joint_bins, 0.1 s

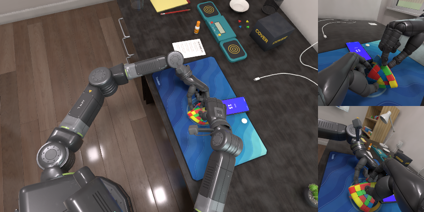R joints 129 -9 -87 40 125 -45 -15, 692 240 84, -5 43 -90, 49 79 36, 4, tips 14 30 124, 17 53 123, 7 44 67, -10 41 60, -21 40 54. L joints 113 53 -73 61 133 -68 -4, 702 268 30, -24 -71 -66, -93 36 -5, 23, tips 15 -21 124, 15 -74 125, 6 -44 67, -10 -41 59, -22 -40 54. Torso joints 26. Camera 414 0 801, 16 38 -91, 94 -33 2

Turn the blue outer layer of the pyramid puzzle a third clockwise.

128 128 128 128 128 128 128 0 128 128 128 128 128 128 128 128 128 128 128 128 128 128 128 128 128 128 128 128 128 128 57 128 128 128 128 128 128 128 128 129 128 128 128 128 129 128 128
